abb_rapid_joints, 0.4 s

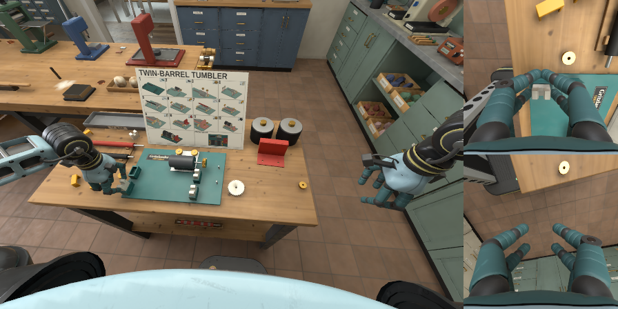R joints 91 96 -87 135 -88 92 -128, 326 -341 175, 0 0 -100, 98 -21 0, 35, tips 19 -26 131, 19 26 131, -19 26 131, -19 -26 131. L joints 54 95 -73 123 -103 75 31, 345 416 69, 1 10 -100, 100 0 1, 0, tips 18 7 130, 19 -6 130, -19 -21 131, -19 23 131. Torso joints 772. Base. Camera 125 6 582, 58 4 -81, 8 -100 0
T_ROB_R: MoveAbsJ [90.8,95.7,-87.2,135.0,-87.6,92.4,-128.3], vmax, fine, tool0;
T_ROB_R: g_MoveTo 35.0;
T_ROB_R: Set_thumb [18.6,-25.5,130.6];
T_ROB_R: Set_index [18.6,25.7,131.0];
T_ROB_R: Set_middle [-18.6,25.7,131.4];
T_ROB_R: Set_ring [-18.6,-26.0,131.4];
T_ROB_L: MoveAbsJ [53.9,95.3,-73.2,123.0,-103.3,74.5,31.1], vmax, fine, tool0;
T_ROB_L: g_MoveTo 0.0;
T_ROB_L: Set_thumb [18.5,7.1,130.3];
T_ROB_L: Set_index [18.6,-6.3,130.3];
T_ROB_L: Set_middle [-18.6,-21.4,131.0];
T_ROB_L: Set_ring [-18.6,23.0,130.8];
Set_torso [771.7];
Set_base [0.0,0.0,0.0];

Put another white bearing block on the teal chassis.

T_ROB_R: MoveAbsJ [90.8,95.8,-87.2,135.1,-87.6,92.4,-128.3], vmax, fine, tool0;
T_ROB_R: g_MoveTo 34.9;
T_ROB_R: Set_thumb [18.5,-25.5,130.6];
T_ROB_R: Set_index [18.6,25.6,131.0];
T_ROB_R: Set_middle [-18.6,25.5,131.4];
T_ROB_R: Set_ring [-18.6,-26.1,131.3];
T_ROB_L: MoveAbsJ [52.9,91.7,-73.3,122.5,-107.7,77.9,34.6], vmax, fine, tool0;
T_ROB_L: Set_thumb [18.5,5.7,129.7];
T_ROB_L: Set_index [18.6,-3.5,129.1];
T_ROB_L: Set_middle [-18.6,-15.9,129.5];
T_ROB_L: Set_ring [-18.6,16.9,129.5];
Set_base [-0.1,0.1,0.0];
